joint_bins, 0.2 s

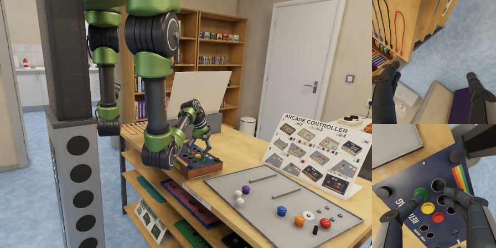R joints -36 2 109 -28 -93 -126, 427 -9 889, -11 5 -99, -91 40 12, 38, tips 0 -28 146, 12 27 146, -12 27 147. L joints 69 -9 126 -30 -113 -46, 165 595 940, 16 53 -83, -85 -36 -39, 126, tips 0 75 145, 12 -74 147, -12 -74 147. Torso joints 665. Base. Camera -236 -837 1366, 55 78 -29, 82 -57 4

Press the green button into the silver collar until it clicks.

138 123 140 123 120 127 85 128 128 128 128 129 128 128 128 128 128 128 128 128 128 128 255 128 128 128 128 128 128 128 128 128 128 128 128 128
